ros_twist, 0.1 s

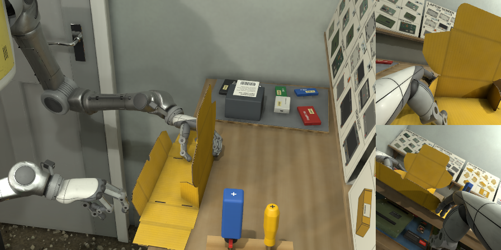R 436 -77 18, 50 16 -85, 86 2 51, 55, tips 13 15 134, 25 86 135, 7 86 135, -10 43 71. L 622 189 27, 29 -74 -60, -95 -14 -28, 63, tips 13 -14 131, 26 -94 136, 7 -93 135, -11 -43 71. Base. Camera 808 -995 880, -16 83 -53, 98 18 -1

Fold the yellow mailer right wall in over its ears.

right_twist: {linear: {x: 0.000, y: 0.000, z: 0.000}, angular: {x: 0.00, y: 0.00, z: 0.00}}
right_gripper: {position: 0.055}
right_thumb: {thumb_x: 0.000, thumb_y: 0.000, thumb_z: 0.000}
right_index: {index_x: 0.000, index_y: 0.000, index_z: 0.000}
right_middle: {middle_x: 0.000, middle_y: 0.000, middle_z: 0.000}
right_ring: {ring_x: 0.000, ring_y: 0.000, ring_z: 0.000}
left_twist: {linear: {x: 0.000, y: 0.000, z: 0.000}, angular: {x: 0.00, y: 0.00, z: 0.00}}
left_gripper: {position: 0.075}
left_thumb: {thumb_x: 0.000, thumb_y: 0.000, thumb_z: 0.000}
left_index: {index_x: 0.000, index_y: 0.000, index_z: 0.000}
left_middle: {middle_x: 0.000, middle_y: 0.000, middle_z: 0.000}
left_ring: {ring_x: 0.000, ring_y: 0.000, ring_z: 0.000}
cmd_vel: {linear: {x: 0.000, y: 0.000}, angular: {z: 0.00}}
